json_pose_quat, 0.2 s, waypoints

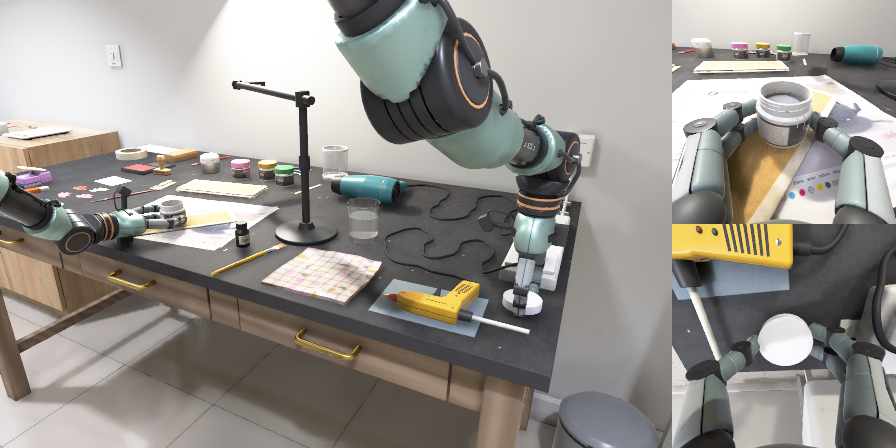R 529 -440 23, 0 0 -100, 100 0 0, 49, tips 0 -33 145, 12 34 146, -12 33 146. L 531 346 26, 98 -10 -17, -10 -100 1, 50, tips 0 34 145, 12 -34 146, -12 -34 146. Camera -186 -492 406, 82 45 -36, 48 -88 0
{"right": {"position": [0.529, -0.440, 0.023], "rotation": [0.001, -0.707, -0.707, 0.000], "gripper": 0.049, "thumb": [0.000, -0.033, 0.145], "index": [0.012, 0.034, 0.146], "middle": [-0.012, 0.033, 0.146]}, "left": {"position": [0.531, 0.346, 0.026], "rotation": [0.034, 0.763, -0.036, 0.645], "gripper": 0.050, "thumb": [0.000, 0.034, 0.145], "index": [0.012, -0.034, 0.146], "middle": [-0.012, -0.034, 0.146]}}

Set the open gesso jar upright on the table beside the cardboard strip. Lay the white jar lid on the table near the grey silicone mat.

{"right": {"gripper": 0.035, "thumb": [0.000, -0.004, 0.136], "index": [0.012, 0.008, 0.139], "middle": [-0.012, 0.009, 0.139]}, "left": {"position": [0.532, 0.346, 0.027], "rotation": [0.034, 0.762, -0.036, 0.645], "gripper": 0.036, "thumb": [0.000, 0.003, 0.134], "index": [0.012, -0.009, 0.140], "middle": [-0.012, -0.008, 0.139]}}
